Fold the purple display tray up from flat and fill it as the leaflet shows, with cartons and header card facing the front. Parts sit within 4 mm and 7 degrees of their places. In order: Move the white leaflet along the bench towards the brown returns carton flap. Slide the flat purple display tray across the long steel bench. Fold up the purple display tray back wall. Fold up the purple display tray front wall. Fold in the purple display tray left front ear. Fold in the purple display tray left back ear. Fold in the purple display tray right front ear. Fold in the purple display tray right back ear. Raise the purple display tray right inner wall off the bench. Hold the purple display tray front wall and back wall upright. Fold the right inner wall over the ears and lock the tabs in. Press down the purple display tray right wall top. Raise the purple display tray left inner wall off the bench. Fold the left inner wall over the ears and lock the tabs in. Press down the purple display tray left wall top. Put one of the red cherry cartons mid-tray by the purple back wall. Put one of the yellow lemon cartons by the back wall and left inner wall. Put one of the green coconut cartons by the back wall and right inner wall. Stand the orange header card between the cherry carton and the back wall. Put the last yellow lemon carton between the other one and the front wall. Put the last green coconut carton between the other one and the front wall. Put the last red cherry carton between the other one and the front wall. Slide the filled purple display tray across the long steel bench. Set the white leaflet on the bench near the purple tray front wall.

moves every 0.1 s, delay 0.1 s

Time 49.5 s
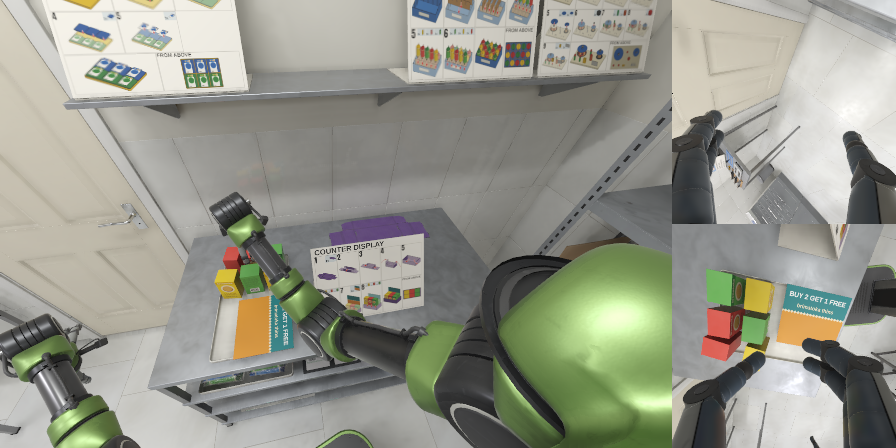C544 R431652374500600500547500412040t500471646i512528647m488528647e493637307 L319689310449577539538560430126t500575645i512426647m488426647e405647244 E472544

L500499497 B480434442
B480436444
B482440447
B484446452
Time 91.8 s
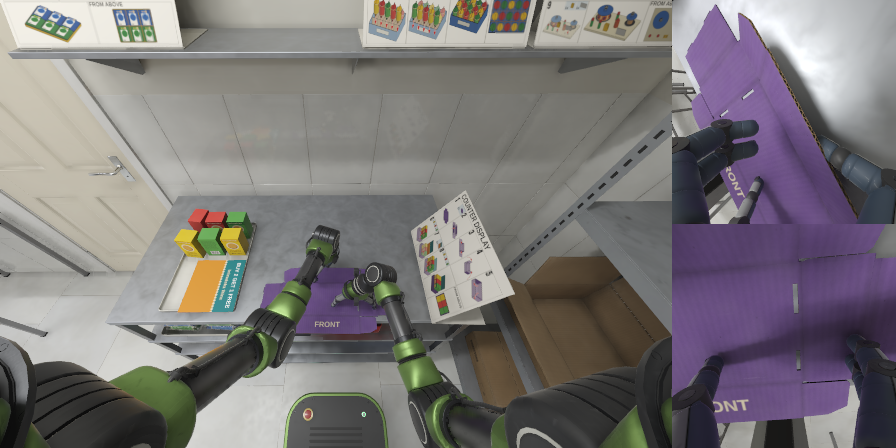C550 R517725338501600500600499501126t500424645i512575646m488575646e554660255 L483719364466590472554543572052t500536631i512468631m488468631e462648288 E500550

Rt500502501i500498501 L500492460t500494498
Rt500503501m500498501 L500501459
L500510463t500493498
Rt500503502 L500517468t500493498
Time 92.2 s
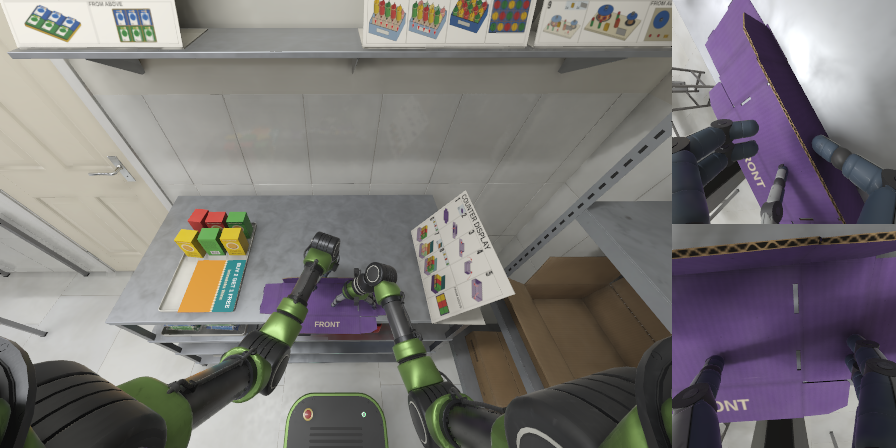C550 R517725338501600500600499501126t500424645i512575646m488575646e554660255 L483715353466590472554543572051t500536630i512468631m488468631e459654276 E500550

Ri500497502m500497502 L499516478t500493498
L499510489
R501515498 L499499504
Ri500497501 L497487516
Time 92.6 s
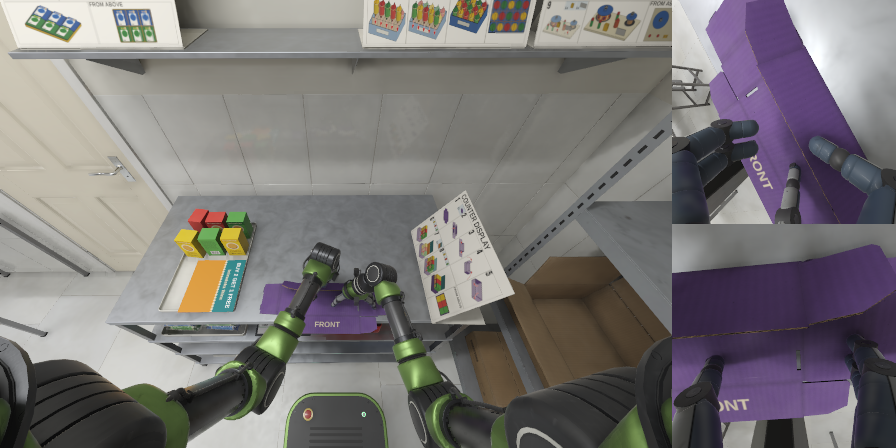C550 R517725338501600500600499501126t500424646i512575647m488575647e553660255 L483717347467591474554541573048t500533628i512468631m488468631e457656270 E500550

Rt500504501m500497501 L489469520
Ri500496501m500496501 L479454517t500498501
L469456503
L463467490t500501501
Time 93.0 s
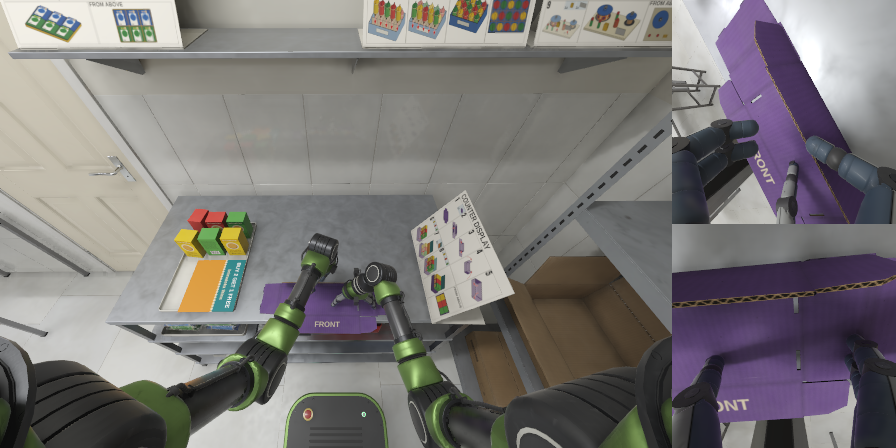C550 R517725339501600500600499501126t500424645i512575646m488575646e553660256 L481710351466590472554543572045t500530628i512468631m488468631e458655275 E500550

L470482486t500503501
L480491490t500504501
Rt500505502m500495502
Ri500495502
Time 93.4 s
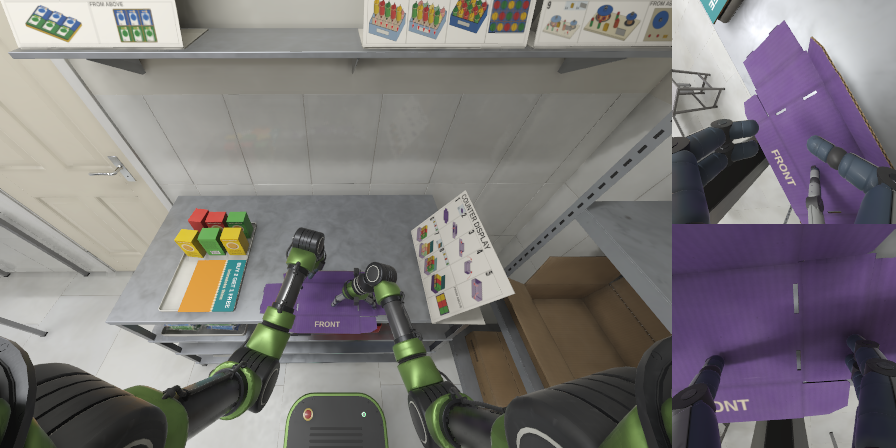C550 R517725339501600501600499501126t500424645i512575646m488575646e554660256 L471701348466590472555543572047t500532629i512468631m488468631e454657270 E500550

hold
Rm500494502
hold
Rt500506503i500494503
Ri500494502m500494503
hold
Ri500494502m500494503 L500502502
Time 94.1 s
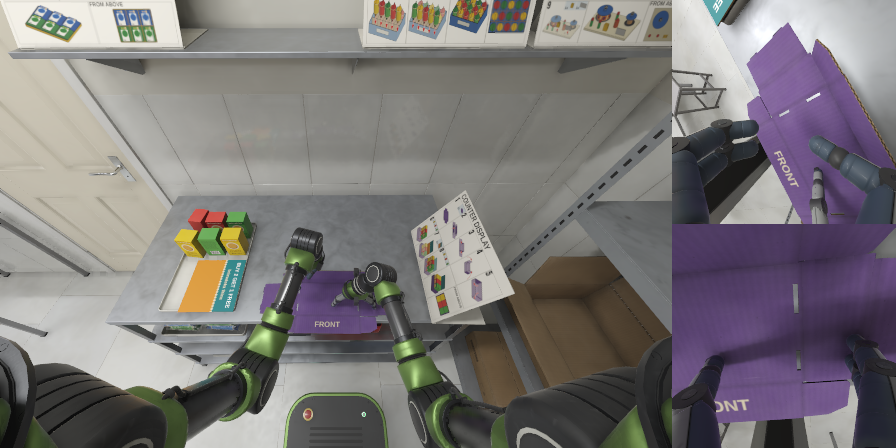C550 R517725339501600501600499501126t500424645i512575646m488575646e553660256 L470701348466590472554543572048t500533630i512468631m488468631e454657270 E500550

L500502503
Rm500493503
hold
Ri500494503
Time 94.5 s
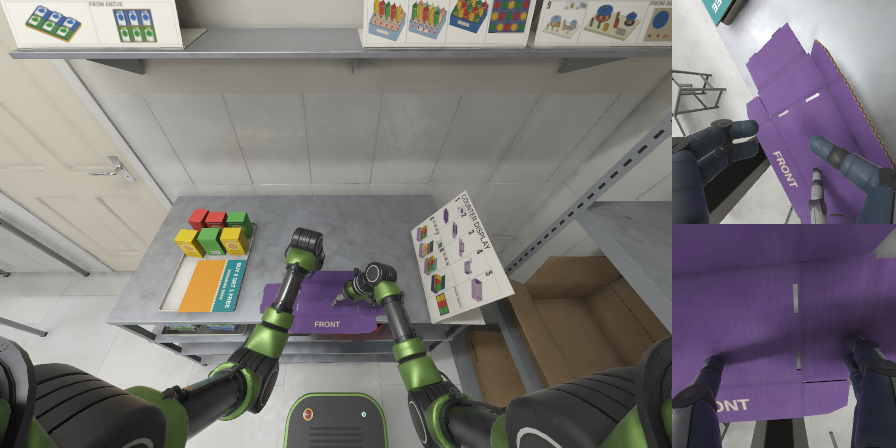C550 R517725339501600500600499501126t500424645i512574646m488575647e553660256 L471701348466590472554543572048t500533630i512468631m488468631e454657270 E500550

Rt500507503m500493502
hold
R501513498 L500501498500506500500
R501506498i500493502 L499502491499521501500
R501500498 L499504484498537503500
R501495498 L499505478497548504500
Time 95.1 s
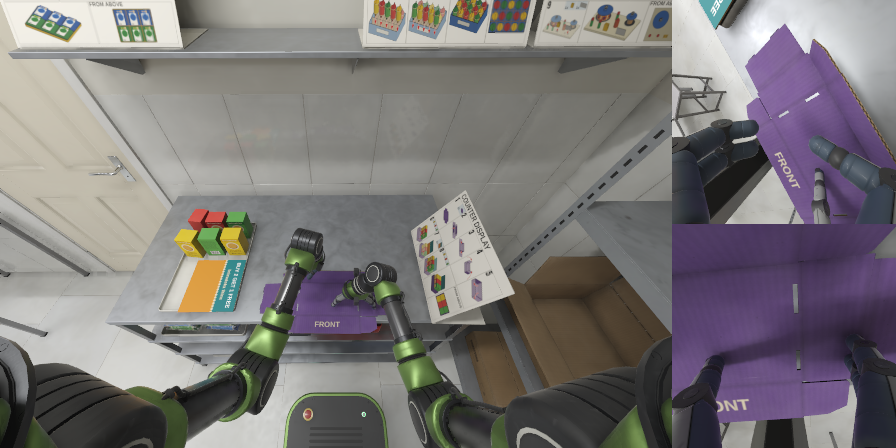C550 R517725339501600500600499501126t500424645i512574647m488574646e553660255 L470702347464590474559543568048t500533630i512468631m488468631e454657269 E500550

R500491503m500494502 L499505476497552504500
R500489515i500497501 L499504474497553504500
R499489528i500503499m500503499 L498504473497553504500
R498493537500501499500t500498499i500505498m500505498 L498504473496554504500
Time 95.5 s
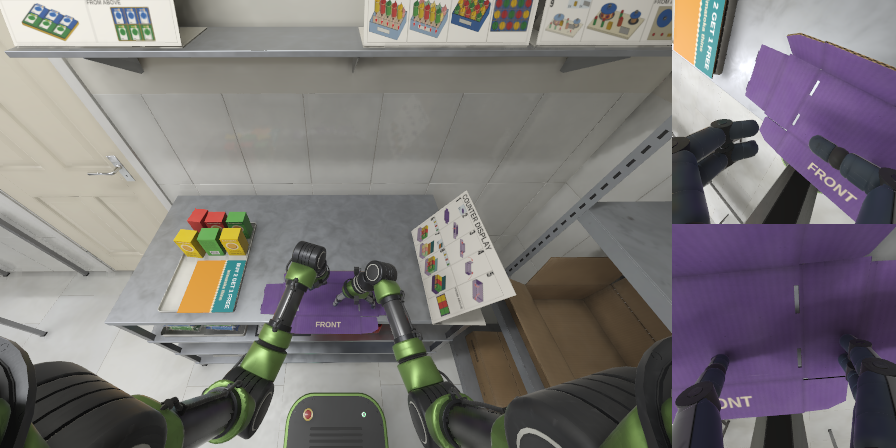C551 R517723338502600500600498500122t500430648i512568648m488568648e553660255 L470703340451587494583548528048t500533630i512468631m488468631e452659258 E500550

R498496537t500495497m500505498 L497505474496553504500
R499499526t500495498i500503499 L497505474496553504500
Rm500502500 L498508472497552504500
Rm500501500 L500514466497551503500
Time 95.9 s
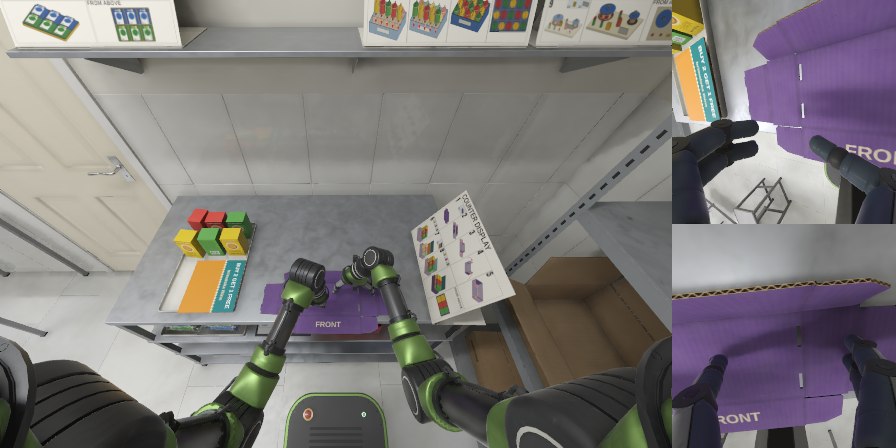C551 R517721350503600499600497500126t500427646i512573647m488573647e551658266 L469704332452585520582552476048t500533630i512468631m488468631e448661247 E500550

L504525460497544503500
L509540455498530502500
L512553458499516501500
L511564470
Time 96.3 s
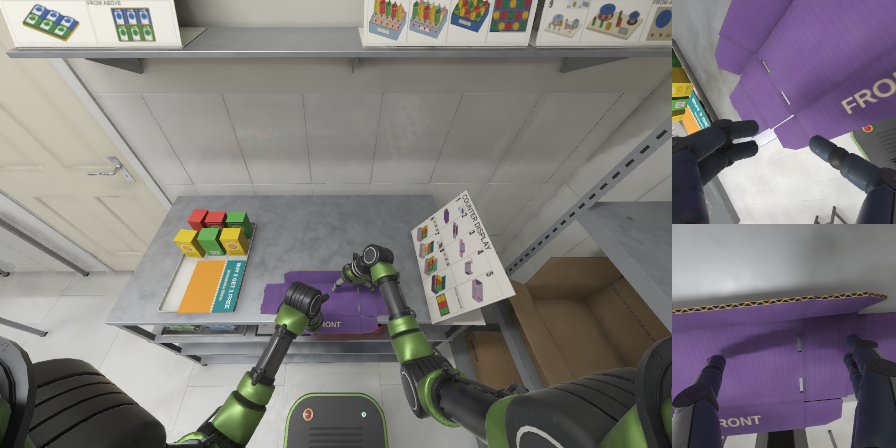C550 R517721351503600500600497500126t500425646i512574647m488574647e551657267 L470711322464585539558553439048t500533630i512468631m488468631e441660234 E500550

L508562482
L504545492
L502525496
hold
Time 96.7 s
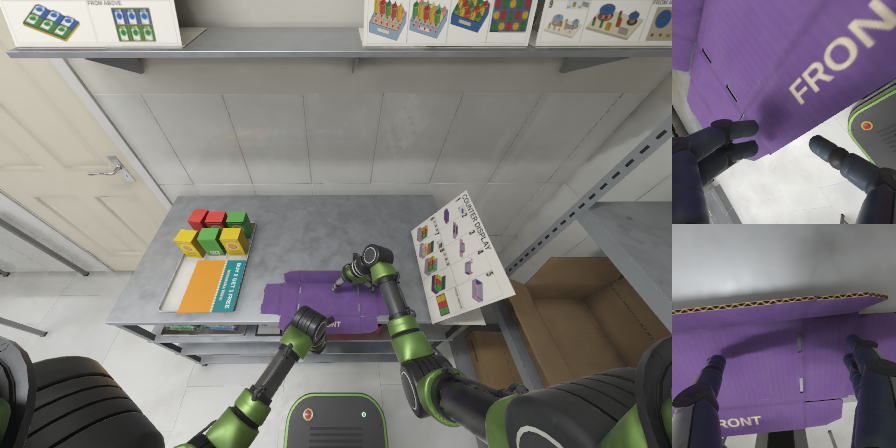C551 R517721351503600500600497500126t500425646i512574647m488574647e551657267 L473730314466585541554553435048t500533630i512468631m488468631e438660230 E500550

L500503498500501500500
hold
hold
hold
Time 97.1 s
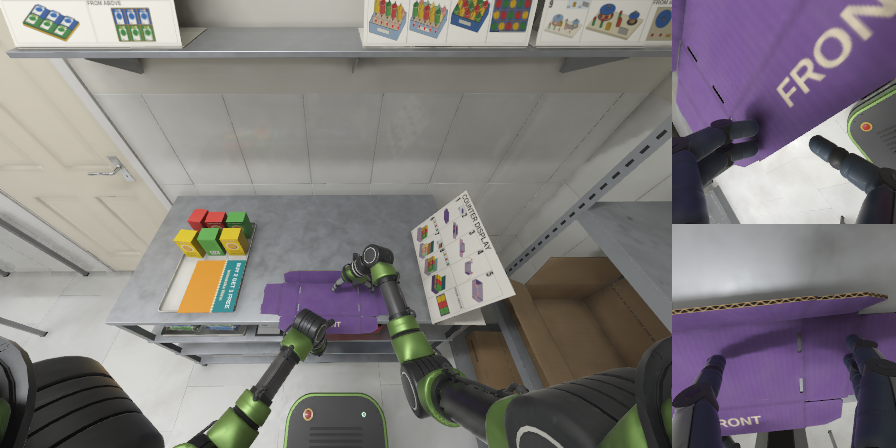C550 R517721351503600500600497500126t500425646i512574647m488574647e551657267 L473732314466585541554553435048t500533630i512468631m488468631e438660230 E500550

Lm500501500
hold
L500499498
Li500501500
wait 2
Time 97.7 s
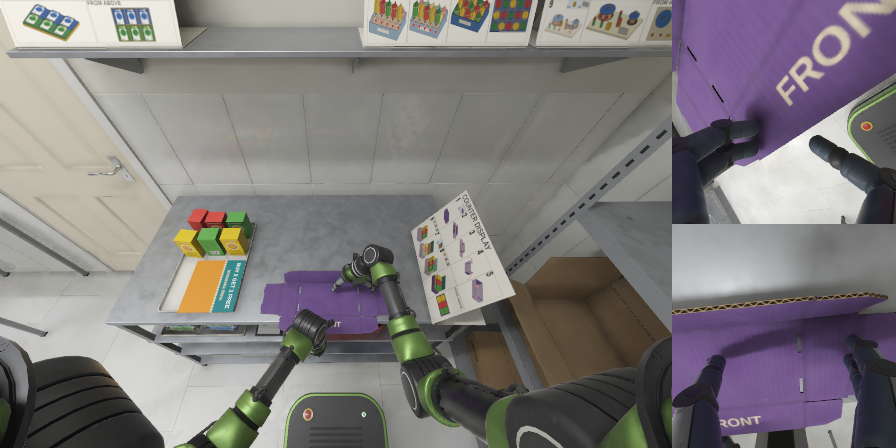C551 R517721351503600500600497500126t500425646i512574647m488574647e551657267 L473732314466585541554553435048t500533630i512468631m488468631e438660230 E500550

R502515499 L502500514
R503528500 L504498526500499500500
R504528500 L504489526
R503519500 L503479517
L501469510
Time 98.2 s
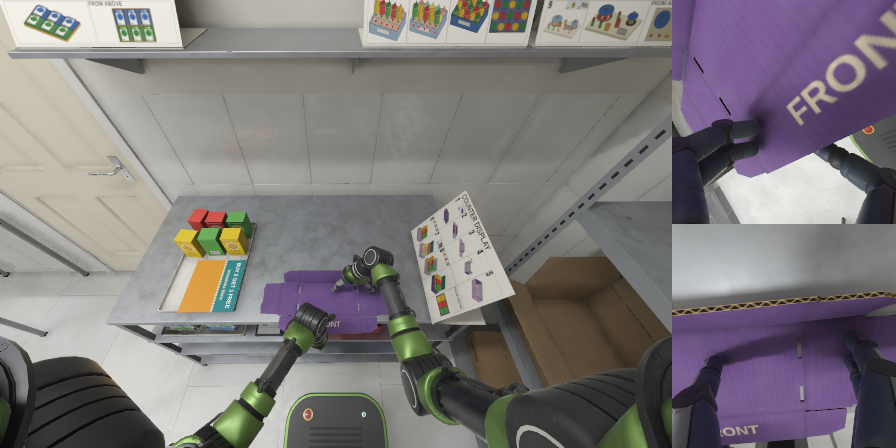C550 R517725352501600500600499500126t500423645i512574646m488574646e551657269 L474731320466585541554553435048t500533630i512468631m488468631e441660235 E500550

Rt500503501 L500463511
L500462519t500499499
Rt500504501 L501464527
Rt500504502 L501472535t500496498
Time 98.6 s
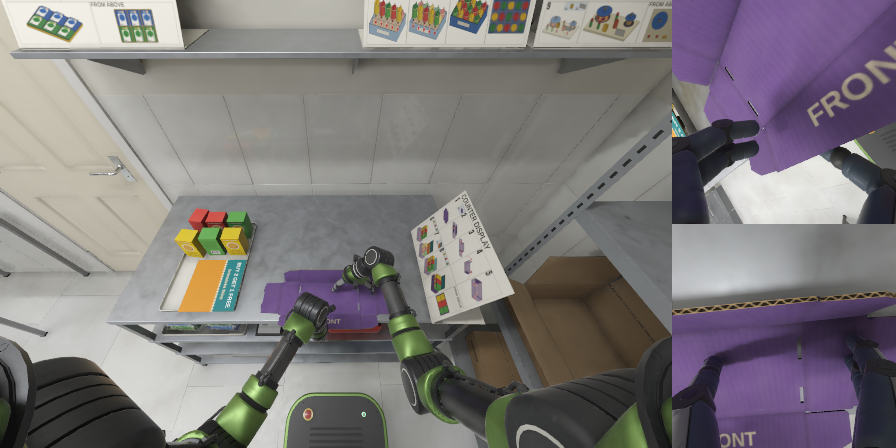C550 R517725353501600500600499500126t500423644i512575646m488575646e551657270 L474721324466584541554553435051t500536631i512468631m488468631e442660238 E500550

L502480541t500495498
Rt500505503i500499501m500499501 L502491543t500494498
L502501543t500494498
Rt500506503 L501511540t500494498
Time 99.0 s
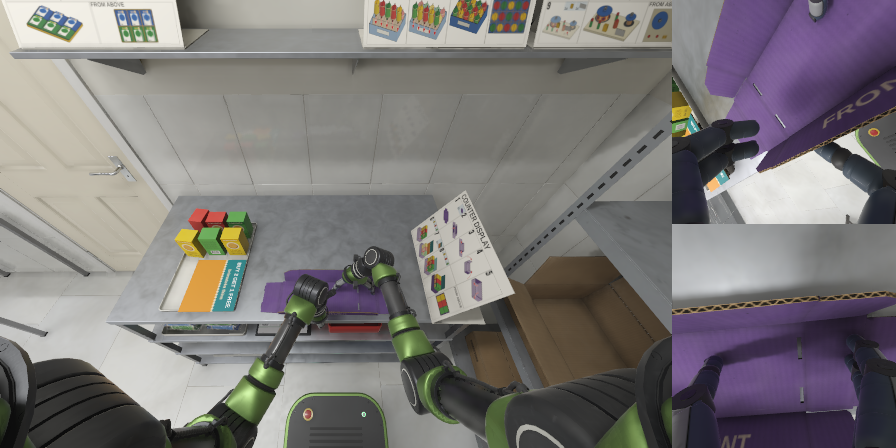C550 R517725353501600501600499499126t500423645i512575646m488575646e551657270 L474714334466585541554553435050t500536630i512468631m488468631e447661246 E500550

Ri500498501m500498501 L501516535t500494499
L501514525
L500508513t500496500
Rt500507503 L500496496
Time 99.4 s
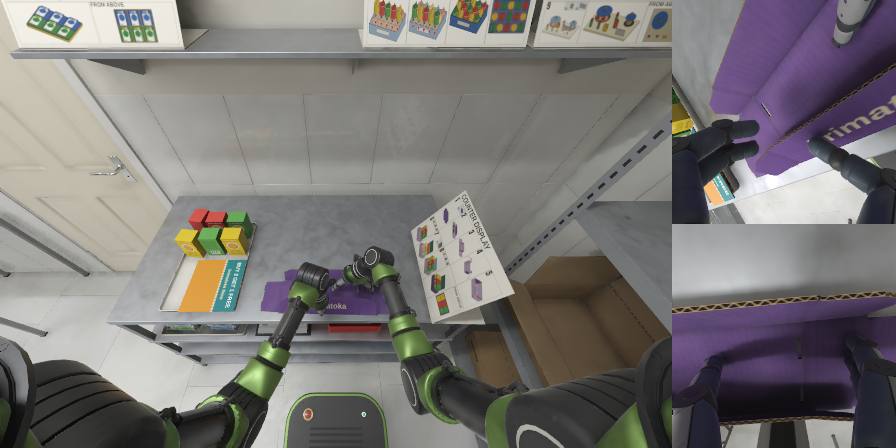C550 R517725354501600501600499499126t500423645i512575647m488575647e551657270 L475717344466585540554553435046t500531627i512468631m488468631e450660255 E500550

R502516496 L498484483t500499502
R502514496 L490466480
R502512496t500508503 L483454483t500500502
R502511496 L483458491t500501501
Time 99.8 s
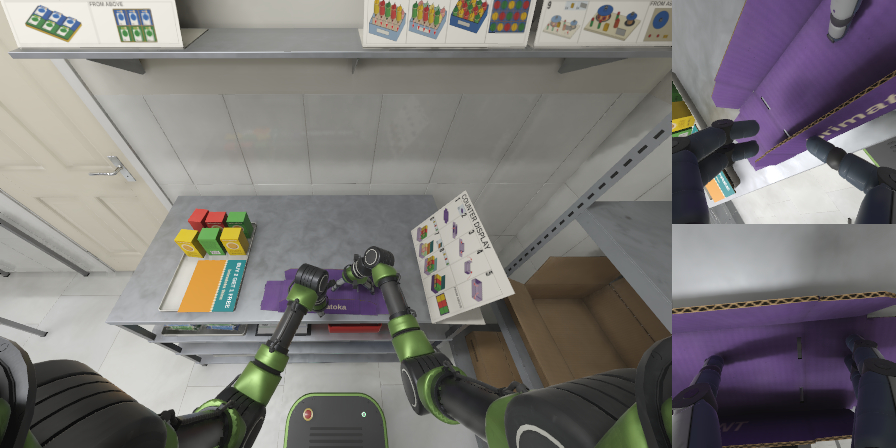C550 R517725353501600501600499498126t500423645i512574647m488575647e551657269 L474713340466585541554553435045t500530629i512468631m488468631e449660250 E500550

R503510497t500508503 L488473496t500501501
Rt500508503m500497501 Lt500502500
Ri500497501 Lt500502500
Rt500509503i500497500
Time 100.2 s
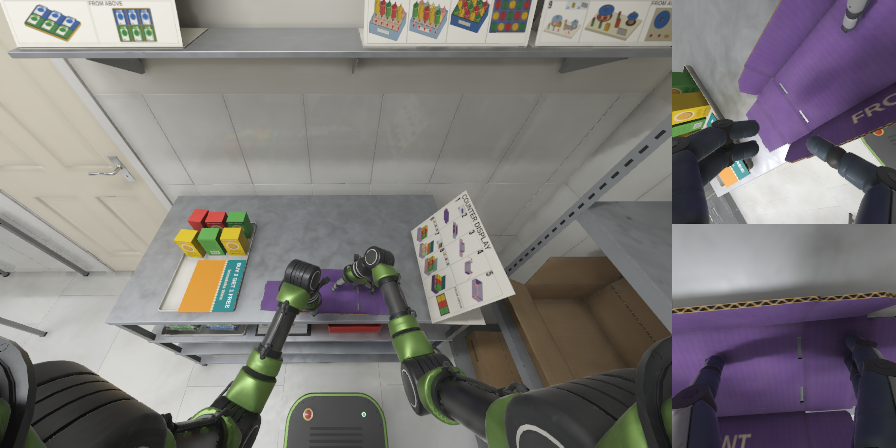C550 R517725353501600500600499498126t500424645i512575647m488574647e551657269 L470703337466585541555553435046t500531630i512468631m488468631e448661247 E500550

R502510496
hold
Rt500510504i500498501
hold
Rt500510504 L500499499499499498500t500505505i500495506m500495506
L495494495498494490500t500513516i500491515m500491515
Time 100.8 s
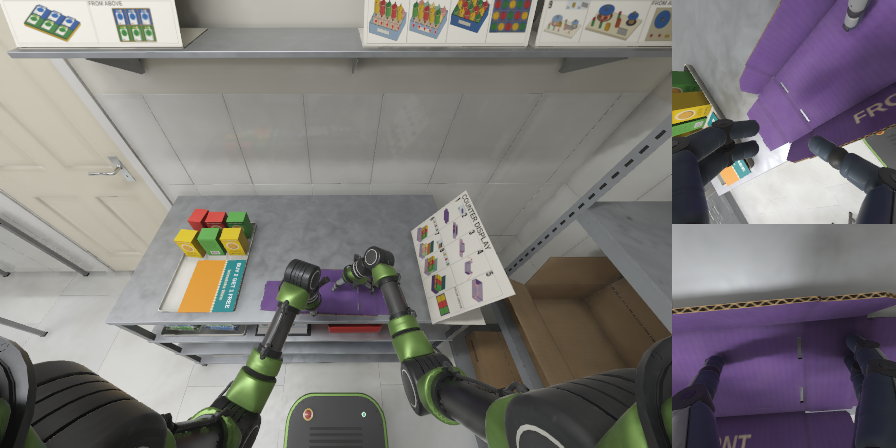C550 R517725353501600500600499498126t500424645i512574646m488574646e551657268 L469703337466585541555553435047t500533630i512468631m488468631e447661247 E500550

L489489491496487481500t500514514i500484515m500484515
Rt500511504 L483489486494480471500i500488509m500488509
Rt500511505i500497502 L479492483492476465500t500507503i500492503m500492503
L478495481492473461500t500504501
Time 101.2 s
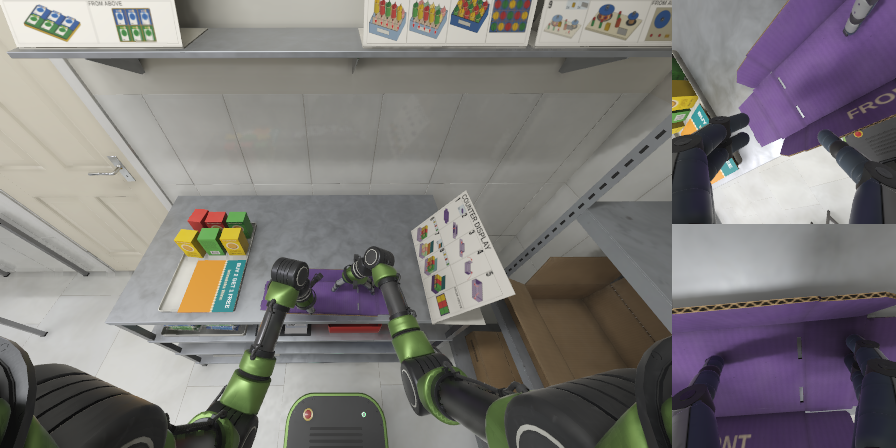C550 R517725353501600500600499498126t500424645i512574646m488574646e551657268 L467700335476591534569541440077t500547645i512453646m488453646e446661245 E500550

L477497480491472460500
Rt500511504 L477498480492472459500
L477499480492472459500
R503510496499498497500t500511504 L477500479492472459500
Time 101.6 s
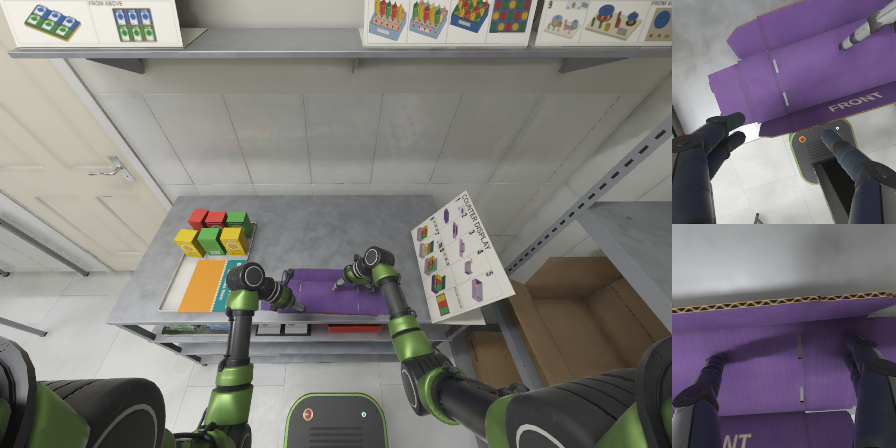C550 R517725353501600501600499498126t500424646i512575647m488574646e552657269 L461699328509597523593500463084t500551646i512450647m488450647e446661238 E500550

Rt500511504 L478502480491472460500
Ri500496501 L482514481492474463500
L487526483493477468500
Rt500512504 L495536488495484478500
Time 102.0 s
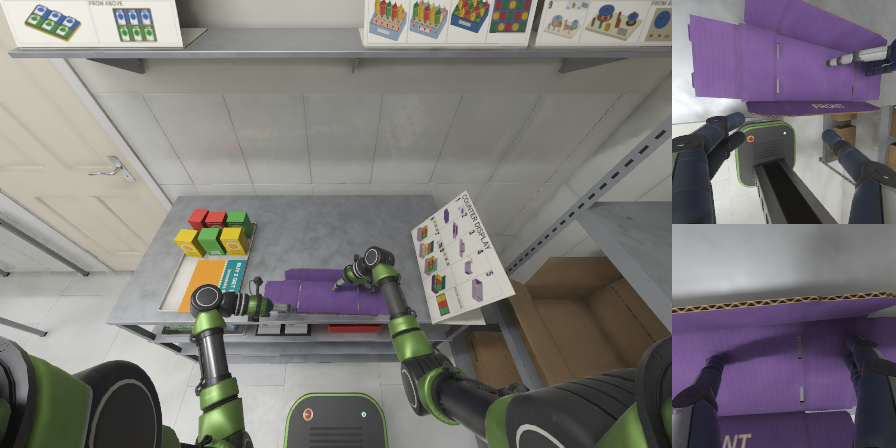C550 R517725353501600501600499498126t500424645i512574647m488574646e552657269 L454700322544587523590456494084t500551646i512450647m488450647e451660233 E500550

L501537493
Ri500496502m500496502 L504529497
L504517499
hold
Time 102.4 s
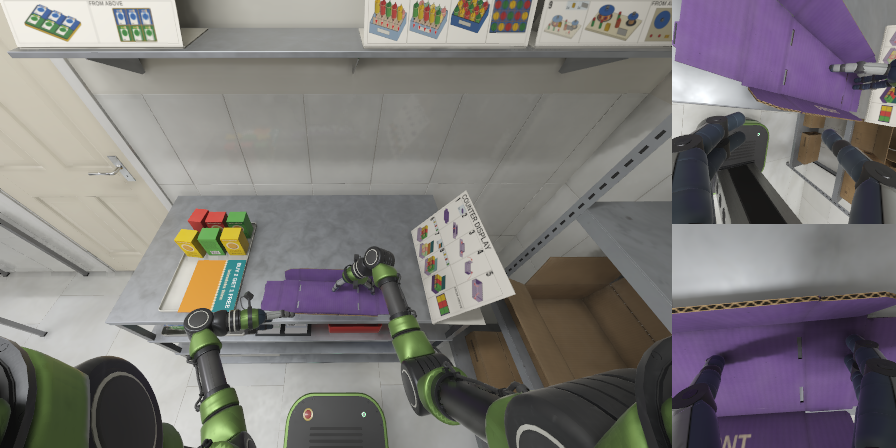C550 R517725353501600501600499498126t500424645i512574646m488574646e552657269 L454711319557578526579440508084t500551646i512450647m488450647e453660232 E500550

hold
L501501500
hold
Rm500496501
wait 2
Rt500513505
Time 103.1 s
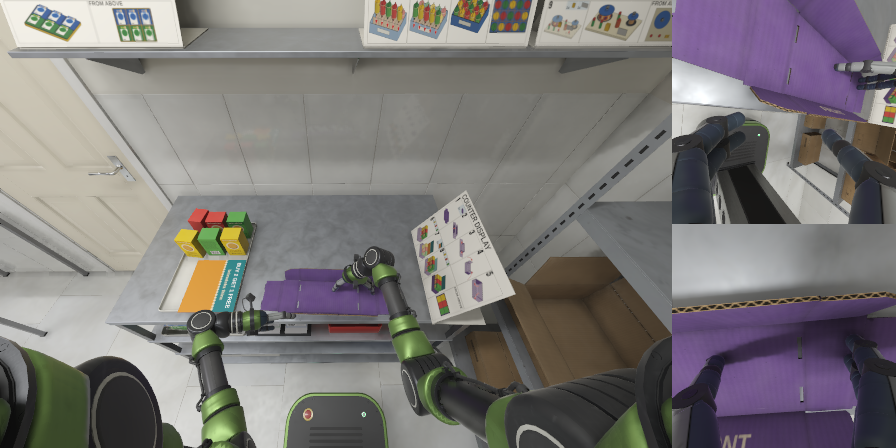C550 R517725353501600501600499498126t500424645i512574647m488574646e552657269 L454713319557578526580440508084t500551646i512450647m488450647e453660232 E500550

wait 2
L521508507
L536515515
Ri500495501 L535513523
L521504529
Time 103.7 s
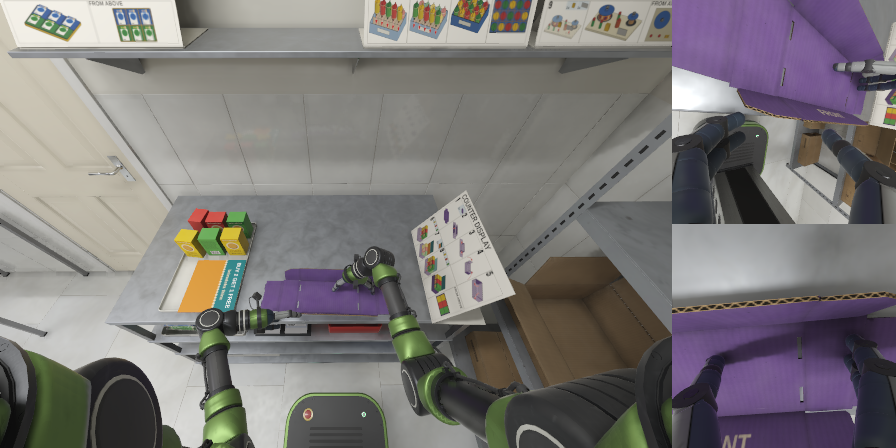C550 R518725353501600501600499498126t500424645i512574647m488574646e552657269 L460715321556578526580440508084t500551646i512450647m488450647e453660231 E500550

Rt500514505 L511495534
L511490537
L517488541
Ri500496502 L523488543
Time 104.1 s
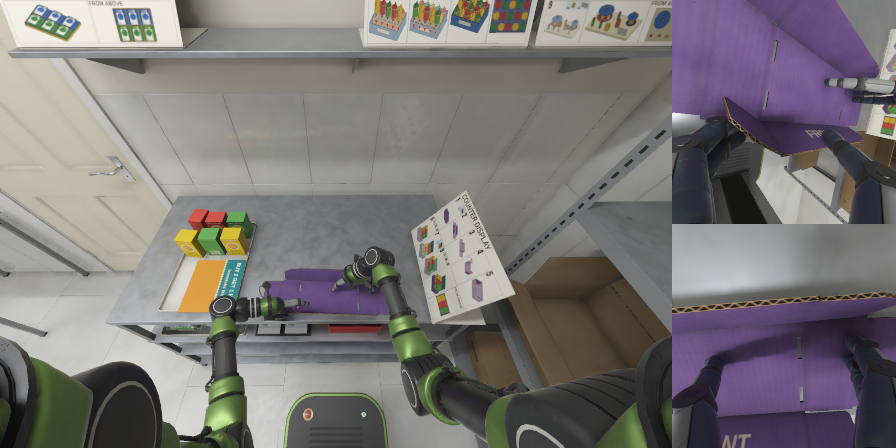C550 R518725353501600501600499498126t500424645i512574646m488574646e552657269 L465715332556578526580440508084t500551646i512449647m488450647e449660237 E500550

L530491535i500501500
L534494523i500502500
Rm500496502 L536499505
Rt500515505 L534502492m500503500
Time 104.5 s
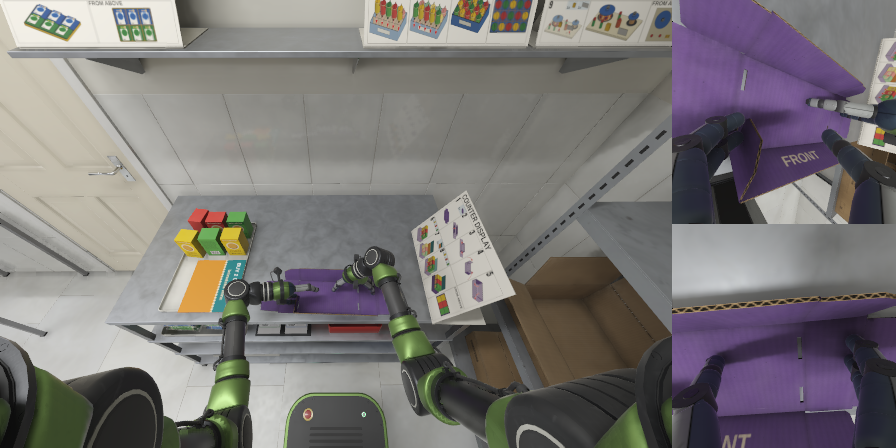C550 R518725353501600500600499498126t500424645i512574646m488574646e552657268 L473712342556579526580440508085t500551646i512450647m488448647e446661244 E500550

L527504485
Rm500496502 L519503485
L511502489m500503500
L503501495
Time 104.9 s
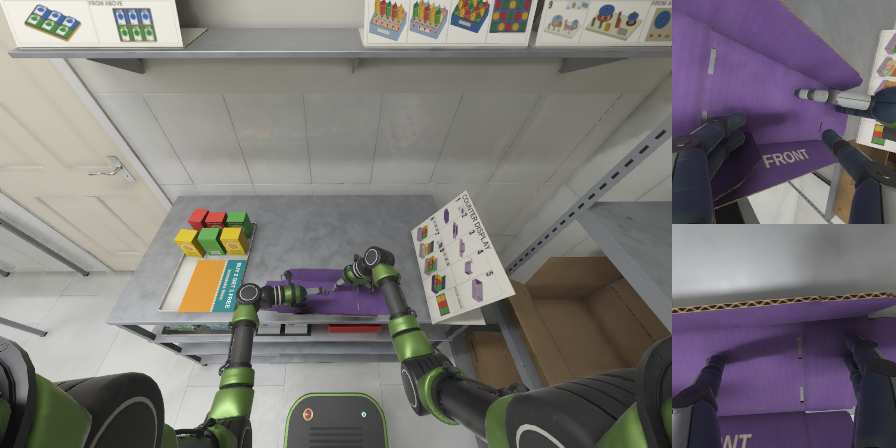C550 R517725353501600501600499498126t500425646i512574646m488574647e552657269 L482713339556578526580440508084t500551646i512450647m488449646e447661240 E500550

Ri500495502 L484498503m500503500
L464496510
L445497513
L437500514
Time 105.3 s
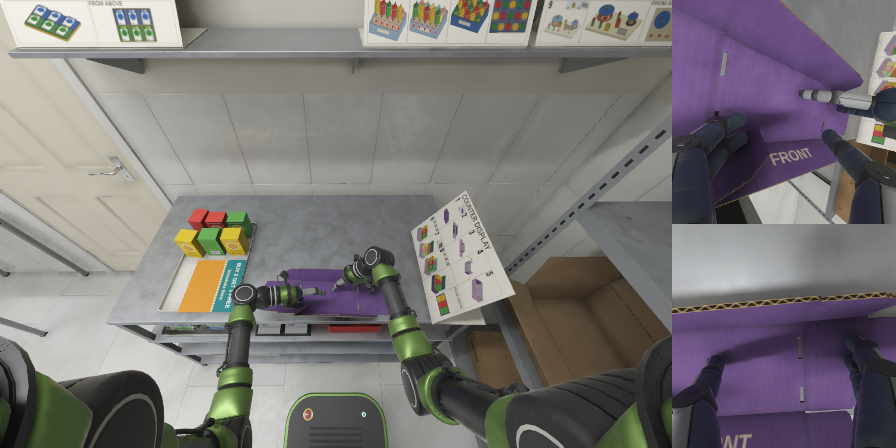C550 R517725353501600501600499499126t500425646i512574646m488574647e551657269 L476712339557578526580440508083t500551646i512450647m488452646e446661240 E500550

L437502523m500498500
L444503536
L461503554
L480504566
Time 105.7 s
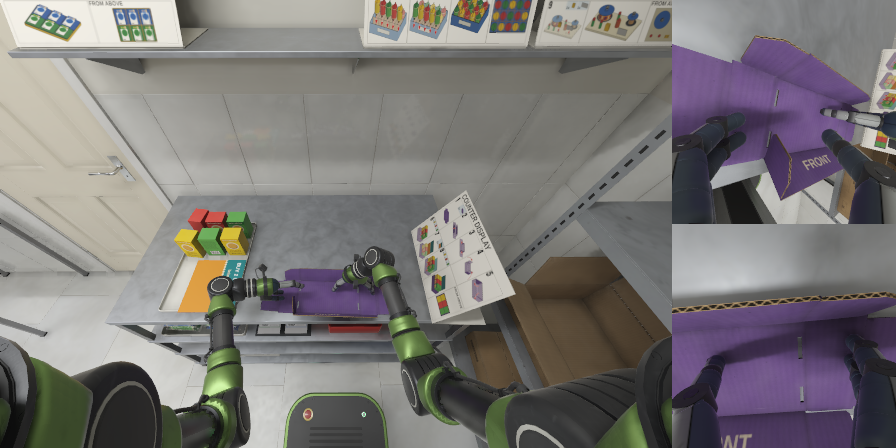C550 R517725353501600501600499499126t500425646i512574646m488574647e552657269 L457713347557578526579439508083t500551646i512450647m488451646e443660251 E500550

Rm500495501 L498505573
L511506571
L526507550
R503510496m500495502 L536507525
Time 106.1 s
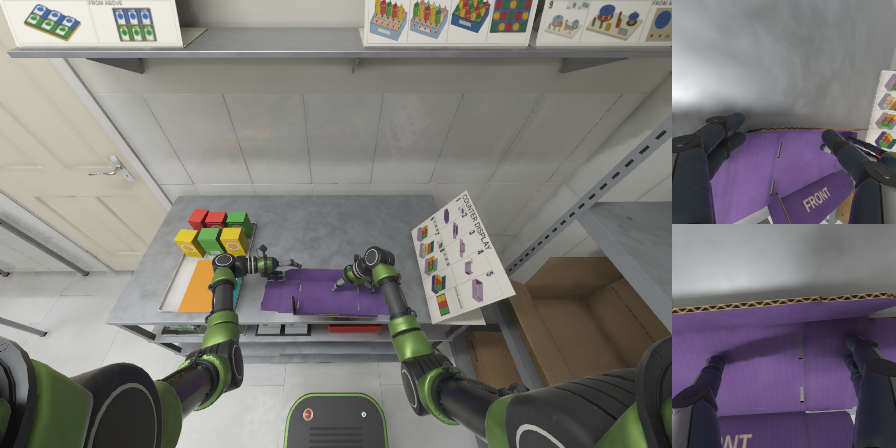C550 R518725352501600501600499499126t500425646i512574646m488574646e552657268 L455715369557578526579439508083t500551646i512450647m488450646e436655273 E500550

L529502497
L516495478
L507489468
L508488464
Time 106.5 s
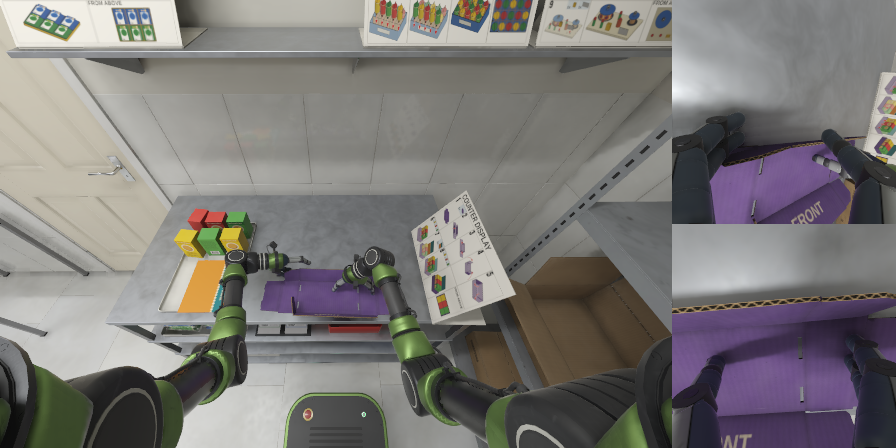C550 R517725352501600501600499499126t500425646i512574646m488574646e552657268 L463715370556578526580440508084t500551646i512450647m488449646e437654276 E500550

L517489466
L526491469
L536495471
L541499473m500501501
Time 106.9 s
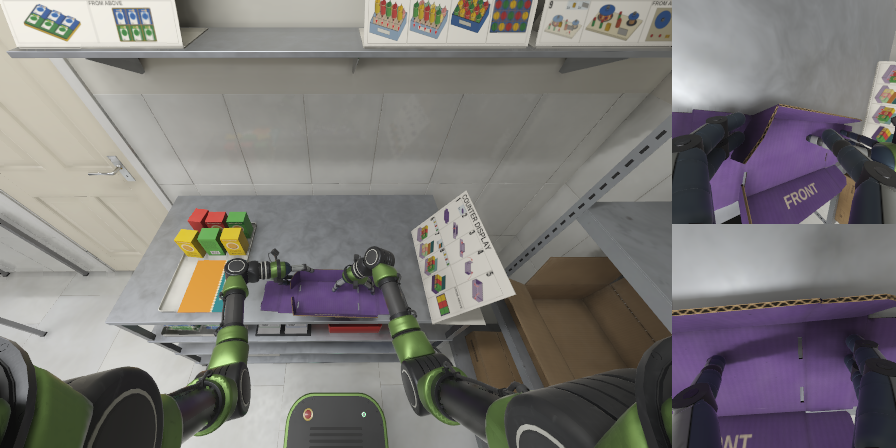C550 R517725352501600501600499499126t500425646i512574646m488574646e552657268 L468712359556578526580440508084t500551646i512450647m488449646e441658263 E500550

Ri500494503 L542503483m500502501
L539506495
L530506505i500501500m500501500
Rt500514504 L521506510
